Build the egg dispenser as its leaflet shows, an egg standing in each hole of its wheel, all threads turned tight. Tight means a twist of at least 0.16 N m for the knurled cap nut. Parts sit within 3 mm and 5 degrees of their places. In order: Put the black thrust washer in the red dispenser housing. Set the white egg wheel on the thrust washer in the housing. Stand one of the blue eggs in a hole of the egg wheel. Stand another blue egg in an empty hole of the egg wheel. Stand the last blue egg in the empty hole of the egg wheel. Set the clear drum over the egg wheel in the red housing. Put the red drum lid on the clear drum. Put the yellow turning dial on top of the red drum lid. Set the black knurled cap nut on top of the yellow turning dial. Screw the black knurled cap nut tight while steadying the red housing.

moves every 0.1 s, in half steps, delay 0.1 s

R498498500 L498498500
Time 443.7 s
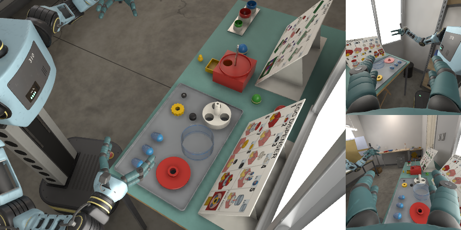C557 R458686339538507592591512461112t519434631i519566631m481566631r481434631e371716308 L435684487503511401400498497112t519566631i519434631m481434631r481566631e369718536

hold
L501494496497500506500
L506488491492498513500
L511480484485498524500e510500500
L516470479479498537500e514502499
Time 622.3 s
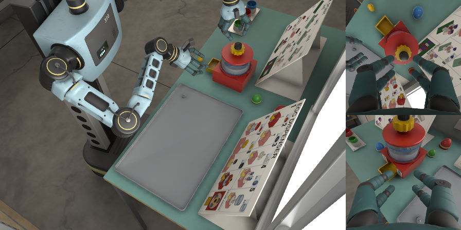C557 R512735462575564518524500403041t518472631i519529631m481527631r481473631e444716382 L545704473523597491593481533036t519526631i519474631m481474631r481526631e497674542

L450484519467452478500
L468492510480472488500
hold
hold
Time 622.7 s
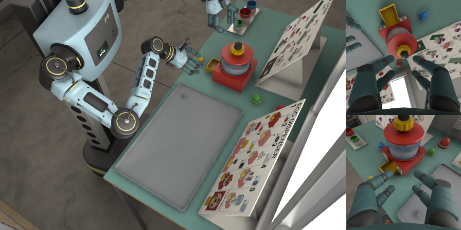C557 R509734462574564518524500403041t518472631i519529631m481527631r481473631e444716382 L537700477541589482574478563036t519526631i519474631m481474631r481526631e492676555

hold
hold
hold
hold
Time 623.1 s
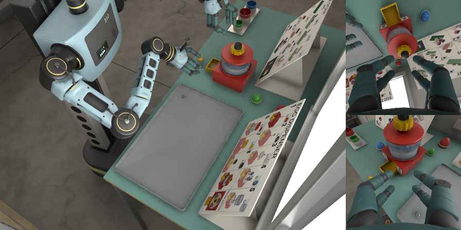C557 R509735462574564518523500403041t518472631i519529631m481527631r481473631e444716382 L537701476541589482574479564036t519526631i519474631m481474631r481526631e492676555

hold
hold
hold
hold
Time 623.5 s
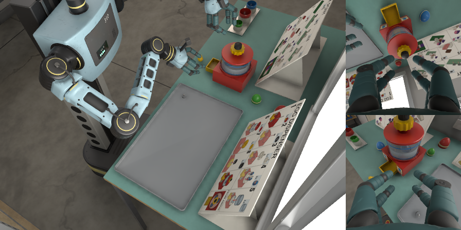C557 R509735462574564518524500403041t518472631i519529631m481527631r481473631e444716382 L537701476541589482574479564036t519526631i519474631m481474631r481526631e492676555

hold
hold
hold
hold
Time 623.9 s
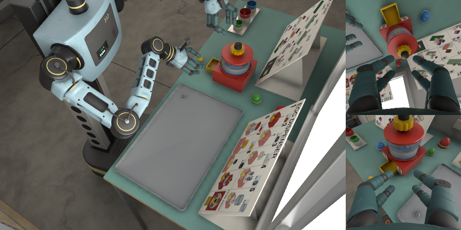C557 R509735462574564518524500403041t518472631i519529631m481527631r481473631e444716382 L537701476541589482574479564036t519526631i519474631m481474631r481526631e492676555

done
